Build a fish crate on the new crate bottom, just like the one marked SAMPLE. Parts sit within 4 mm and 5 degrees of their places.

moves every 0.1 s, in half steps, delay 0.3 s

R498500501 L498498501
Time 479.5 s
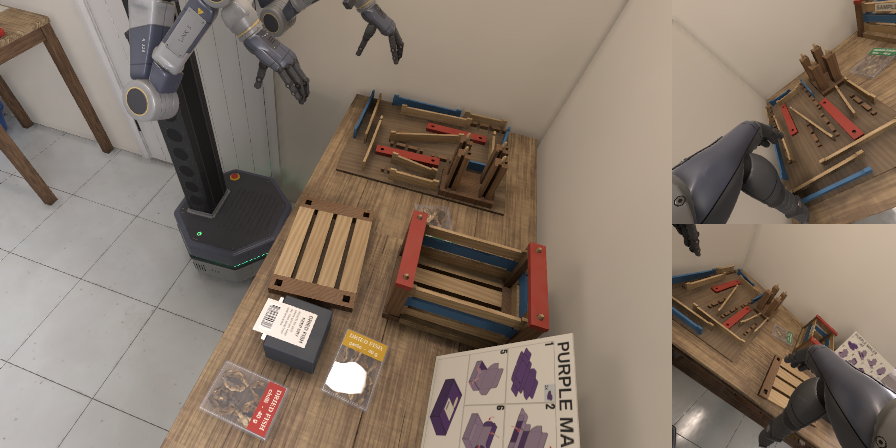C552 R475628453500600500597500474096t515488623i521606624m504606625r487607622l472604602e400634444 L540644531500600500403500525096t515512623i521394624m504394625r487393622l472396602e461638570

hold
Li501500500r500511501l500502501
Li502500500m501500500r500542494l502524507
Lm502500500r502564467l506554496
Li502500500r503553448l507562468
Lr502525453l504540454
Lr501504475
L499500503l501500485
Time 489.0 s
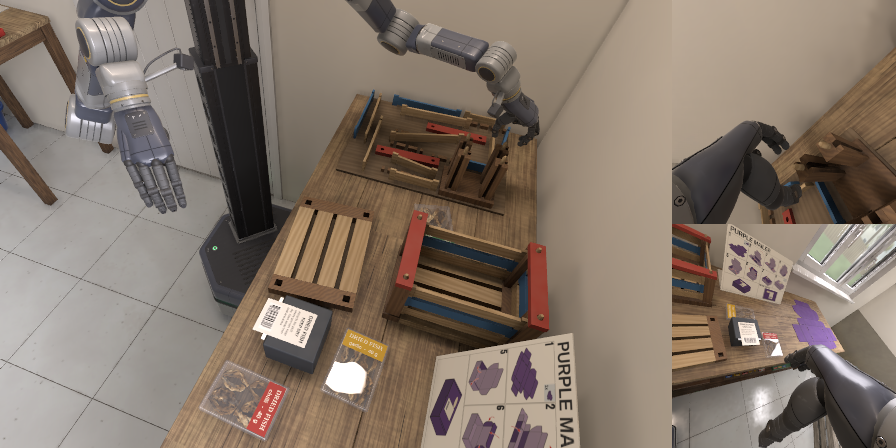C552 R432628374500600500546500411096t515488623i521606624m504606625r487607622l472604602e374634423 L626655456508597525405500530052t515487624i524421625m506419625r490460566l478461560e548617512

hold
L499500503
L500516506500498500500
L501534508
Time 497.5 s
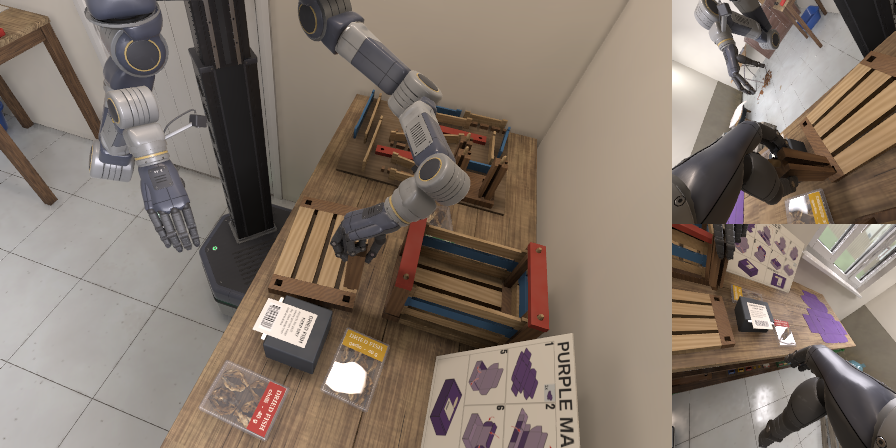C552 R431657374500600500546500411096t515488623i521606624m504606625r487607622l472604602e374663423 L520657357495596474598500480028t516475624i525432625m506432625r490457556l478458551e550617436

L486516486500504500500
L493524494
L498518501
R501500504
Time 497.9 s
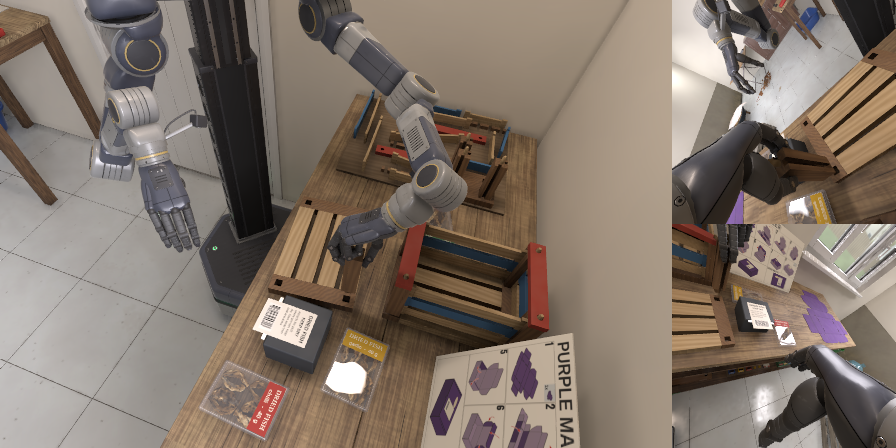C552 R431657374500600500546500411096t515488623i521606624m504606625r487607622l472604602e374664423 L518659354494597475598500478028t516475624i525432625m506432625r490457556l478458551e547617433

hold
hold
hold
L501512502
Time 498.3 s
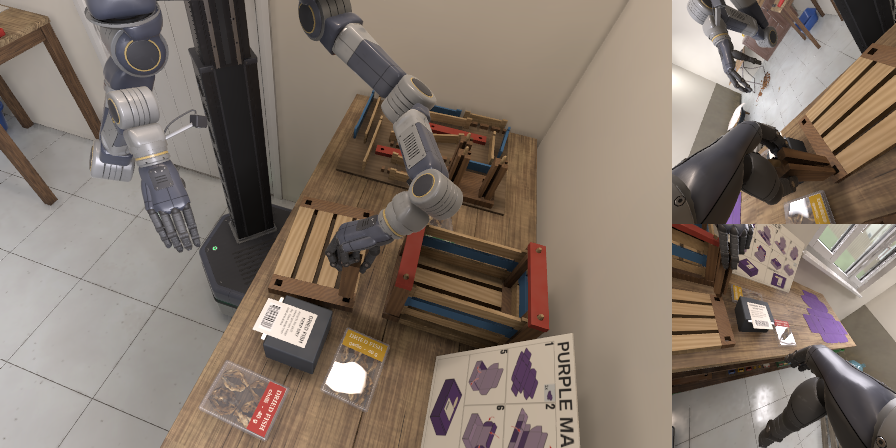C552 R431658374500600500546500411096t515488623i521606624m504606625r487607622l472604602e374664423 L518662354494597474597500478028t516475624i525432625m506432625r490457556l478458551e546618433

L503526501502500499500
L501522502
L501512502
L499506503t504472491
L499506503
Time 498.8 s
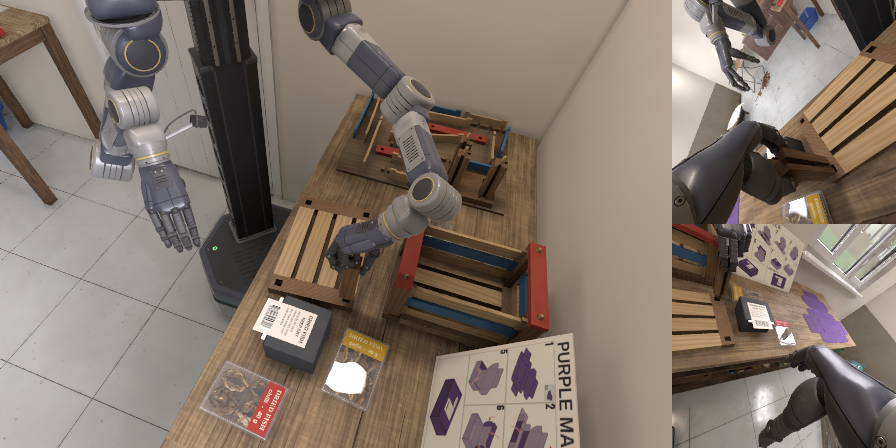C552 R431658374500600500546500411096t515488623i521606624m504606625r487607622l472604602e374664423 L518666354495597475598500478028t516475624i525432625m506432625r490457556l478458551e545619432

L499508503
L499508503
hold
hold
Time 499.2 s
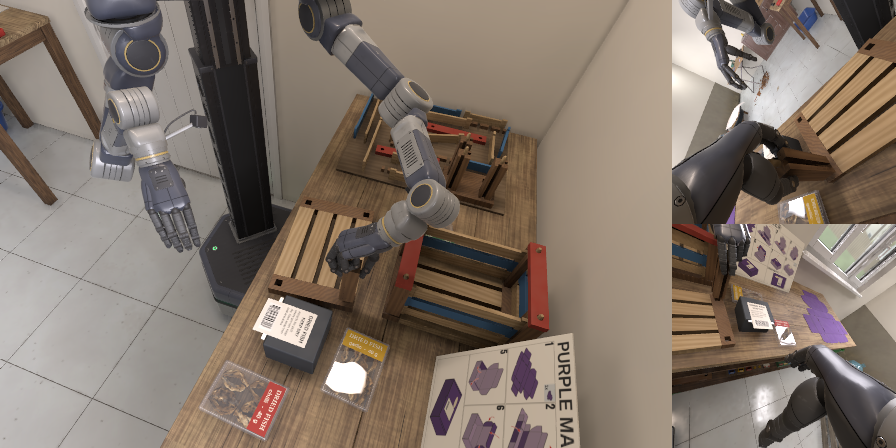C552 R431658374500600500546500411096t515488623i521606624m504606625r487607622l472604602e374664423 L518668354495597475598500478028t517476624i525432625m506433625r490457556l478458551e545620432

hold
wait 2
L501512502500502500500
L498524501502504499500
L498518501
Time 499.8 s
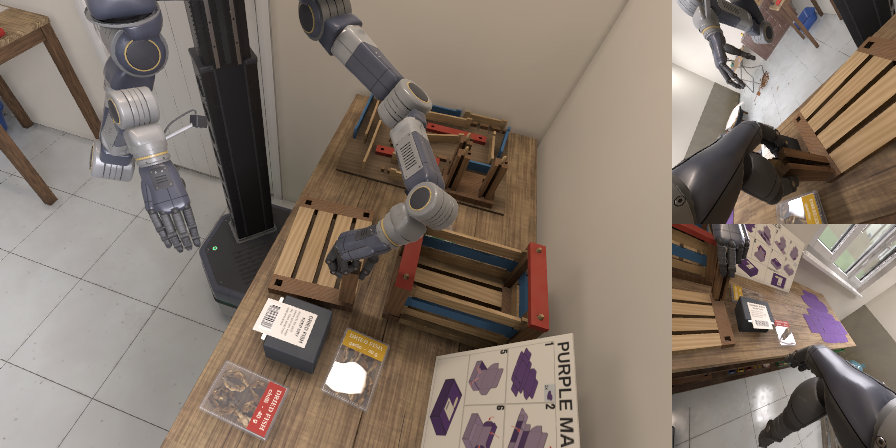C552 R431658374500600500546500411096t515488623i521606624m504606625r487607622l472604602e374664423 L518669354495597475597500478028t517476624i525432625m506433625r490457556l478458551e545620432

hold
L500500504
hold
hold
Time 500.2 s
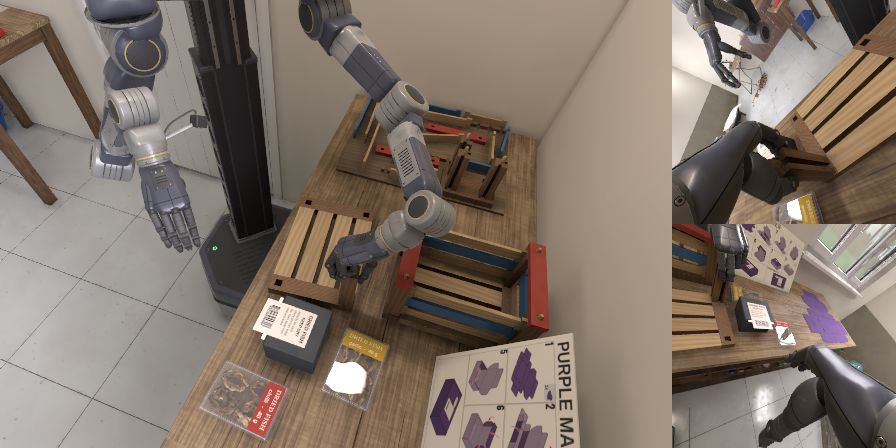C552 R431658374500600500546500411096t515488623i521606624m504606625r487607622l472604602e374664423 L518672353495597476597500476028t517476624i525432625m506433625r490457556l478458551e543621431

L501500502t501478493i498510497m499510496
Lt500493498i499504499m500503499
Lt500501500i500499500m500499500
Lt500502500i501498500m500498500
Lt500503500i501497500m500497500
Lt500504500i500496500m500496500
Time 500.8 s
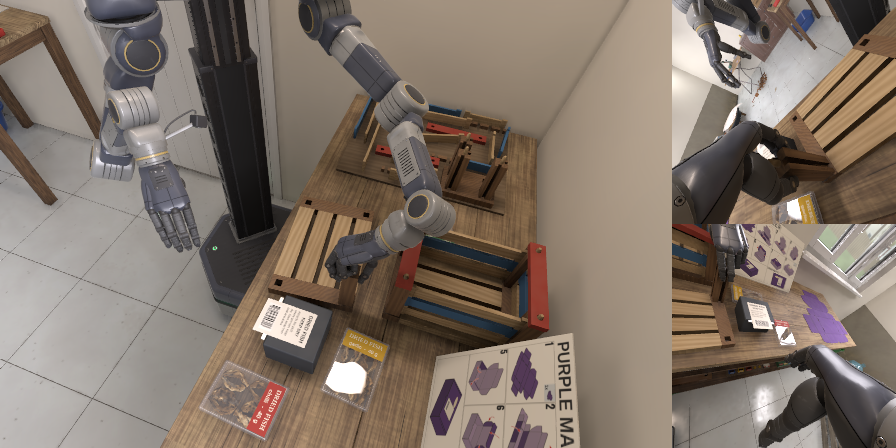C552 R431658374500600500546500411096t515488623i521606624m504606625r487607622l472604602e374664423 L518672354495597476597500476031t516477624i524431625m506432625r490457556l478458551e543621431

Li499496500m500495500r500501502l501502504
Lt499502500m500497500r500502506l500501503
Lr500501504l501502506
Lr500501503l500501503
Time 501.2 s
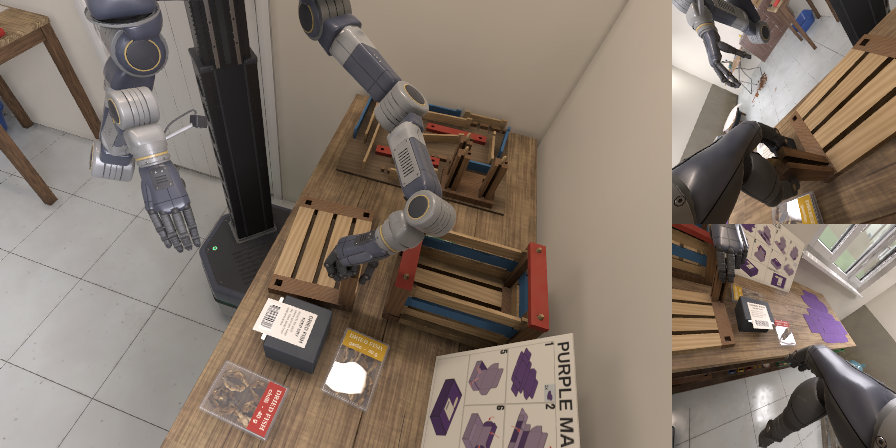C552 R431658374500600500546500411096t515488623i521606624m504606625r487607622l472604602e374664423 L518672353495597476597500476039t516481624i525427625m506427625r490458556l478459551e543621431

Lr500500502l501502503
Ll501501503
Lr500500502
L499494503r500500502
L499470503r500500502
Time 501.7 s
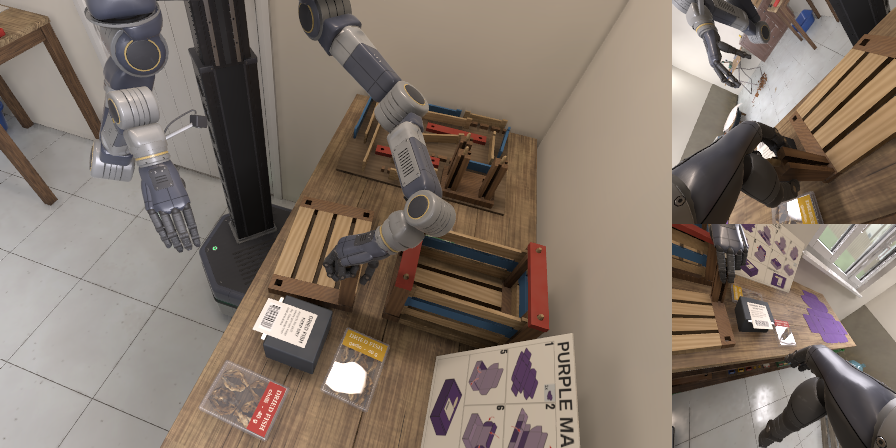C552 R431658374500600500546500411096t515488623i521606624m504606625r487607622l472604602e374664423 L518672353495597476597500476041t515481624i524426625m506426625r490459563l479462558e543621431

L501442504r500500502l500499501
L505422507e517462500
L512416513500496500500
L536428535502484499500
L563448559504472500500i500499500m500499500r500501501
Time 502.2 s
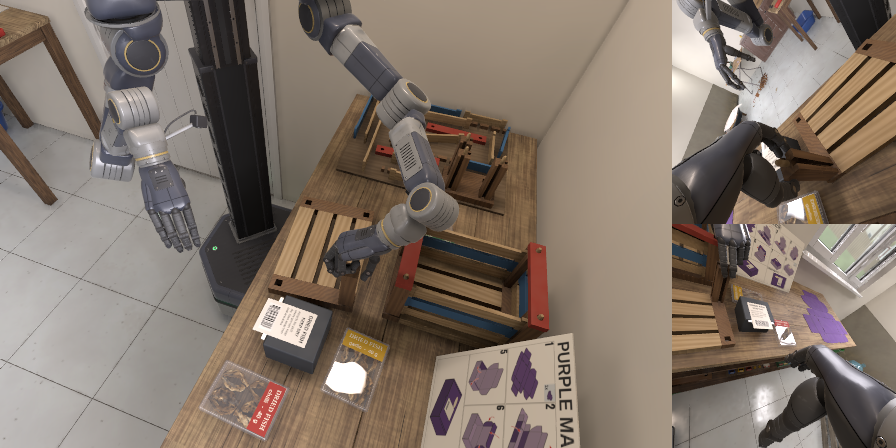C552 R431658374500600500546500411096t515488623i521606624m504606625r487607622l472604602e374664423 L518664354494597476597500476041t515481624i524426625m506426625r490459565l479461559e545617431

L585468576506464500500
L594484583507460501500t500501500i500499500e562514596
L595492585507460501500m500499500
L595494585507460501500i500499500m500499500
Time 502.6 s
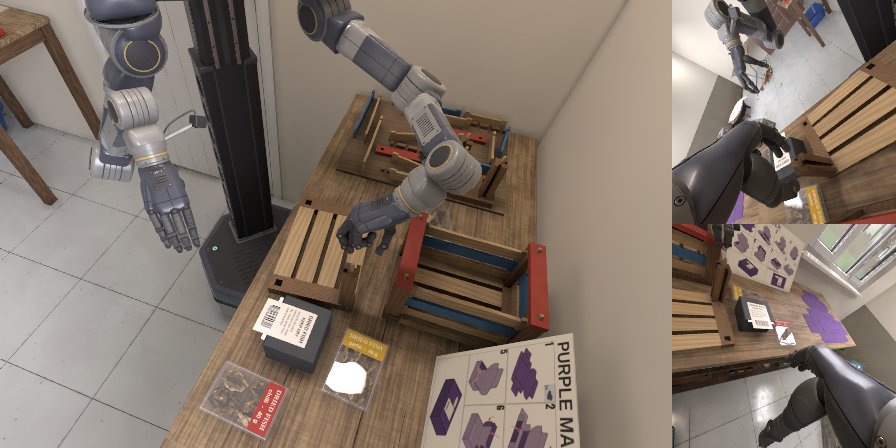C552 R431658374500600500546500411096t515488623i521606624m504606625r487607622l472604602e374664423 L528650362499597478600499491041t515481624i524425625m506425625r490460566l479461560e557617444

L594492583507460501500t500501500
L594490583507460501500t500501500i500499500m500499500e524506585
L594492583508460503500e518500583
L596492584508460503500t500501500i500499500m500499500e512500577
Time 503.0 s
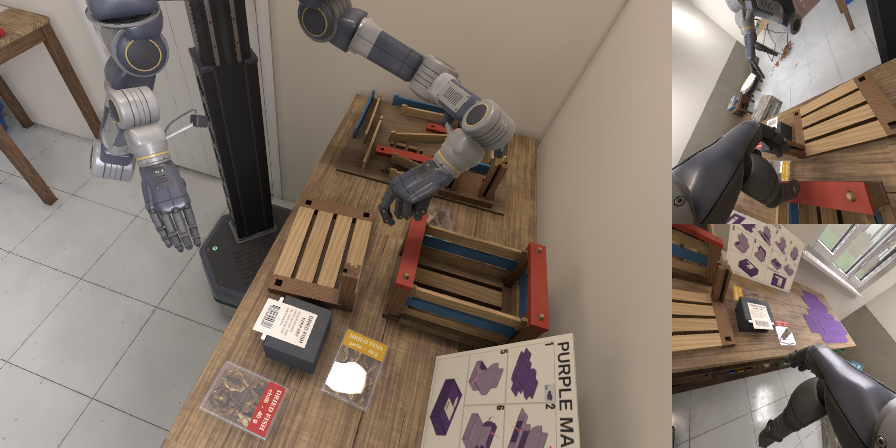C552 R431658374500600500546500411096t515488623i521606624m504606625r487607622l472604602e374664423 L550648381504598483598500522043t515482624i524424625m506424626r490460566l479461560e567621466

L596492582506460504500t500501500e507498575
L594492583505458502500t500502500i500499500m500499500e504496569
L594490583505458502500e501494562
L596490582506460504500i500499500m500499500e498490555
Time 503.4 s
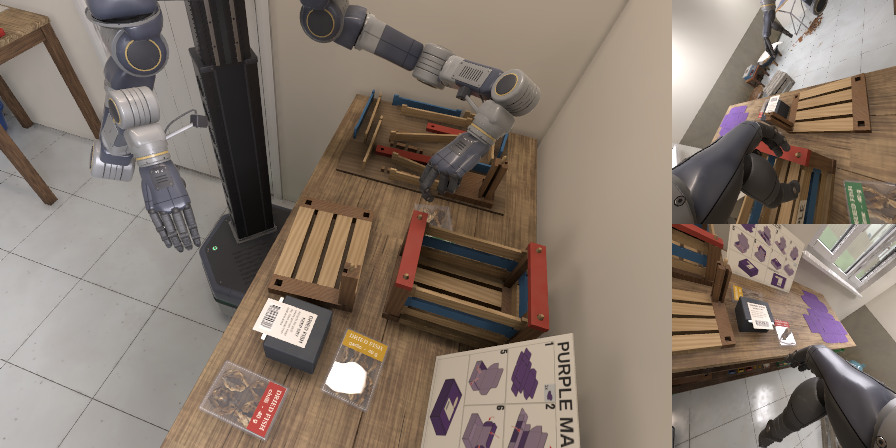C552 R431658374500600500546500411096t515488623i521606624m504606625r487607622l472604602e374664423 L571646399506599490586500551045t515483624i524423625m506423626r490460566l479461560e570621484

L596492582506460504500e499484546
L594492583504460505500t500501500i500498500m500499500e499482541
L595490585504460505500e501478534
L593494581504460505500t500501500m500499500e501480523
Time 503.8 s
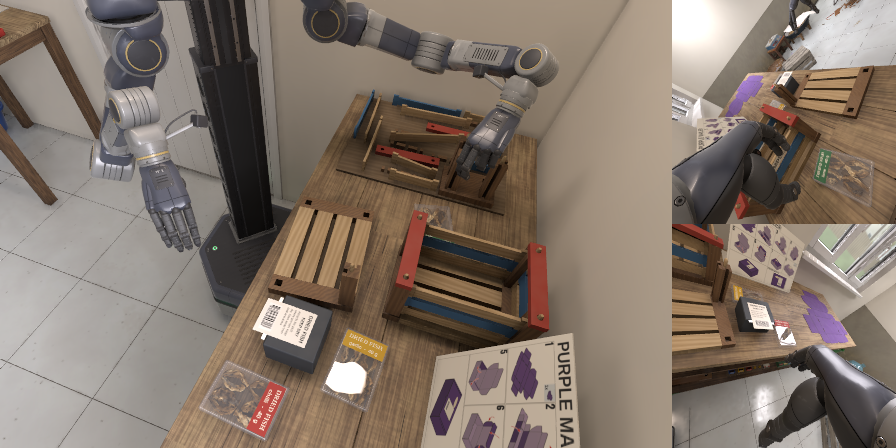C552 R431658374500600500546500411096t515488623i521606624m504606625r487607622l472604602e374664423 L593645418505600495566500575047t515484624i524423625m506422626r490460566l479461560e569619497

L582512570504464505500e499484518
L565534560501472504500
L538546536501484502500
L514548514502492499500
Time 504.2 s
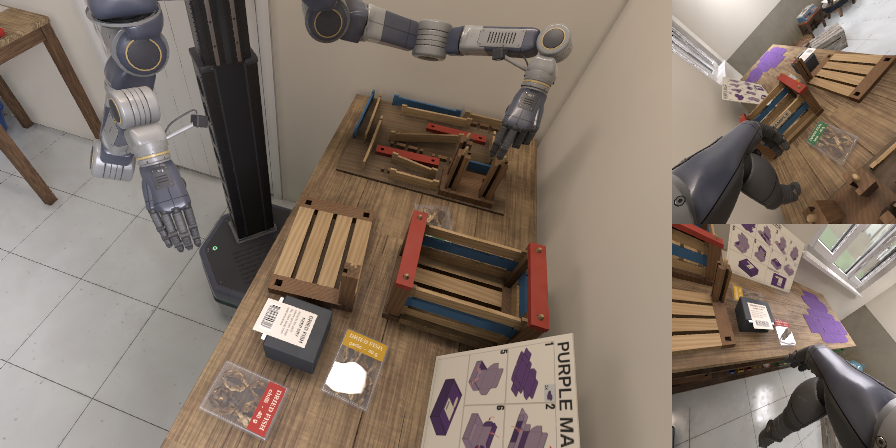C552 R432657374500600500546500411096t515488623i521606624m504606625r487607622l472604602e374664423 L614644435501600499540501592049t515485624i524421625m506421626r490460566l479461560e569615503

L501532502
hold
hold
hold
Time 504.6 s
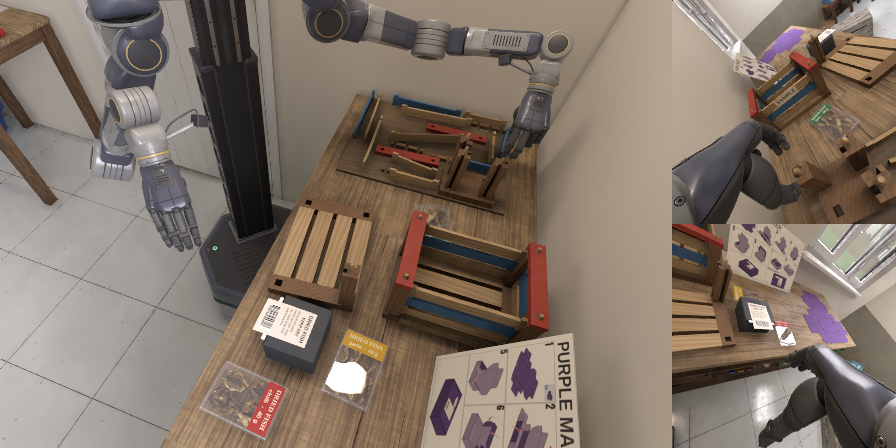C552 R432658374500600500546500411096t515488623i521606624m504606625r487607622l472604602e374664423 L621654442499600500529500596049t515485624i524421625m506421626r490460566l479461560e568618504

hold
hold
hold
L495498498
hold
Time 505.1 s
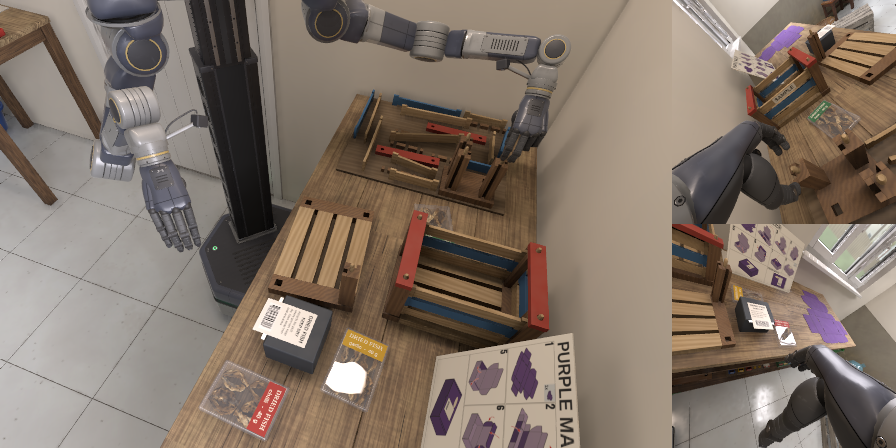C552 R432658374500600500546500411096t515488623i521606624m504606625r487607622l472604602e374664423 L621654442500600500530500596050t515485624i524421625m506421626r490460566l479461560e568618504

hold
hold
L496516500
L493536499
L496546500
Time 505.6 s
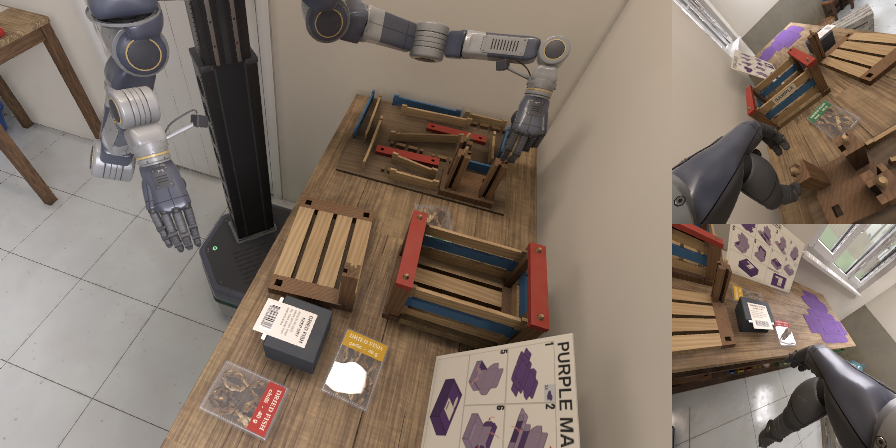C552 R432658374500600500546500411096t515488623i521606624m504606625r487607622l472604602e374664423 L621655442500600500530500596050t515485624i524421625m506421626r490460566l479461560e568618504

L498548501499500498500
L496546501
L496538501t500495500i500504500m500505500
L498520501i500505500
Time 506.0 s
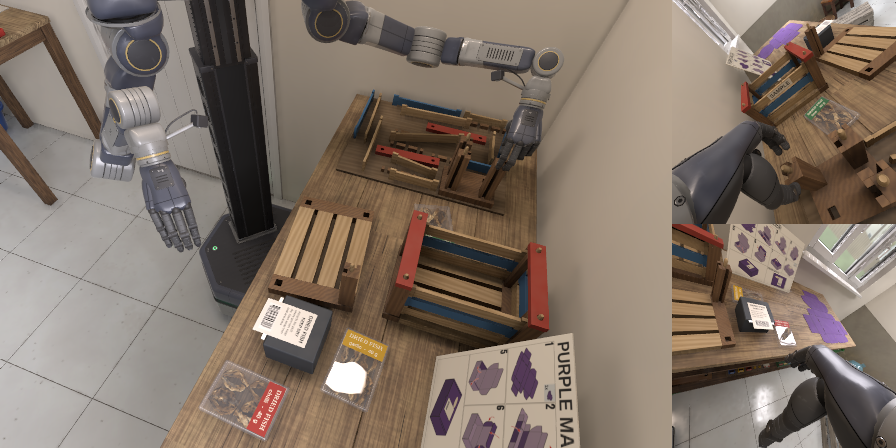C552 R432658374500600500546500411096t515488623i521606624m504606625r487607622l472604602e374664423 L620664441500600500530500595050t515485624i524421625m506421626r490460566l479461560e567623503

L498506501t500495500i500505500m500506500
Lt500496500i500505500m500506500
Lt500496500i500505500m500506500
Li500505500m500506500
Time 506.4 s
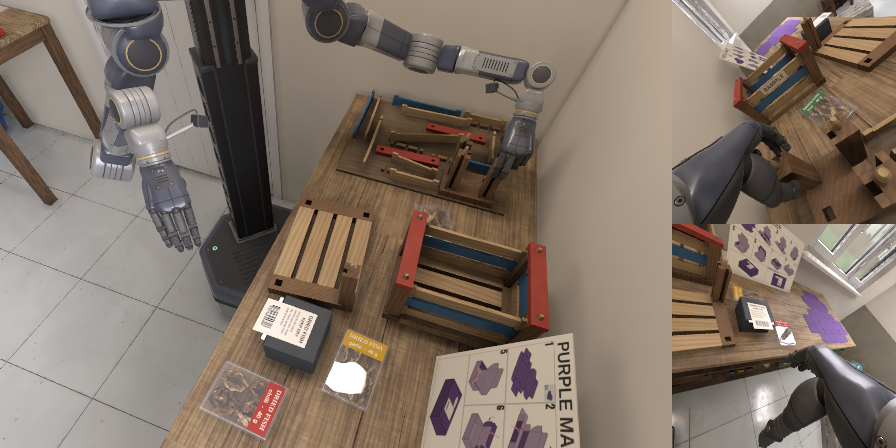C552 R432658374500600500546500411096t515488623i521606624m504606625r487607622l472604602e374664423 L620670442500600500530500595041t515481624i524425625m506426626r490460566l479461560e566626503

Lt500496500i500505500m500506500
Lt500501500i500505500m500501500
Li500505500
Lt500494499i499502499m500504498
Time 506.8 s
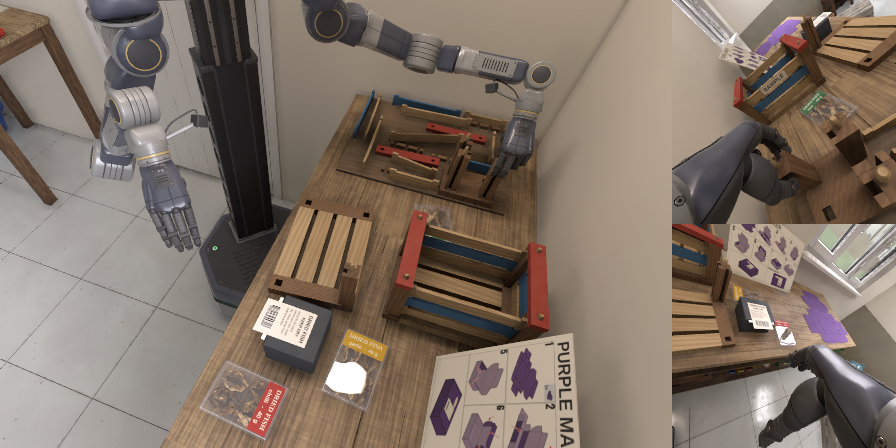C552 R432658374500600500546500411096t515488623i521606624m504606625r487607622l472604602e374664423 L620670442500600500530500595032t515479624i524431625m506432626r490460566l479461560e566626503

Lt501481496i499506498m499510497r500500498l500500498
L498494501t502471492i498510497m499514495r500500497
L497470499t503470490i498513496m499515494l501500497e506482504
L496440500i498514496r500500497
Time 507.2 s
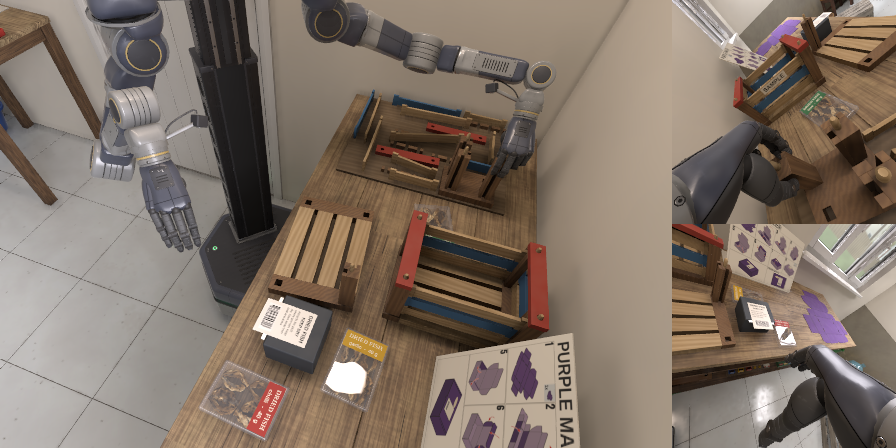C552 R432658374500600500546500411096t515488623i521606624m504606625r487607622l472604602e374664423 L620670442500600500530500595030t515478624i524433625m506433625r490460566l479461559e566626503

L496420501t502472491r500500497l501499498
L497412503m500516494l501500498
L496408501r500500497l500500498
L495408498e513452499
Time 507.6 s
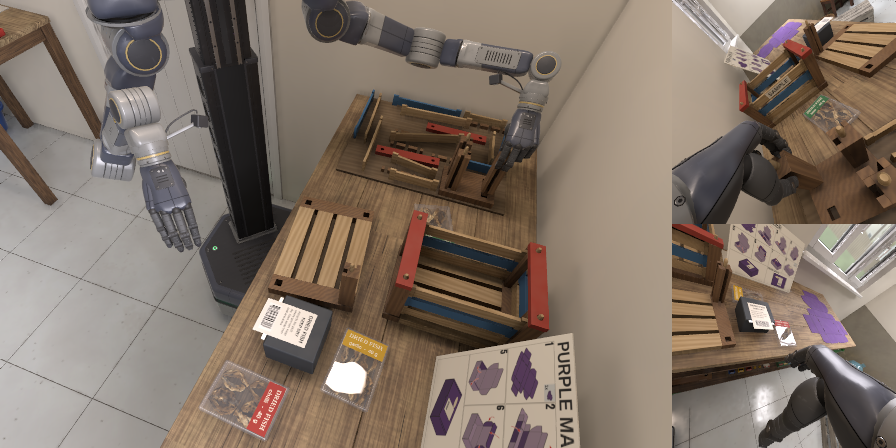C552 R432658374500600500546500411096t515488623i521606624m504606625r487607622l472604602e374664423 L620659441500600500530500595028t516476624i523433625m506433626r490460562l479460556e567621504

L487408490500496500500r500499497l500500498e513454499
L477410479500490500500e507464501
L454422456500478500500r500499498l500499498e501484508
L435440436500468500500e497500510
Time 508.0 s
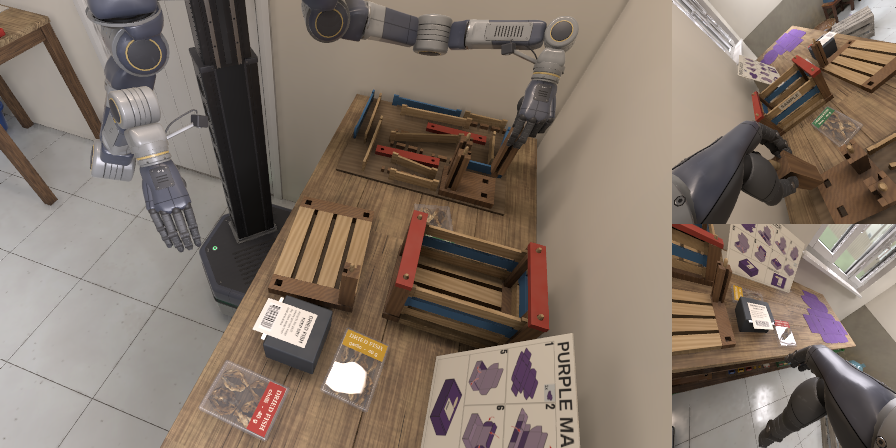C552 R432658374500600500546500411096t515488623i521606624m504606625r487607622l472604602e374664423 L620639440500600500529500596028t515477624i523433625m507434626r490460559l479460554e570611504

L422462419500462500500e498506505
L414480410498458501500r500499499l500499499e500508496
L409488407498458501500e504504483
L409488407498456501500e509492468
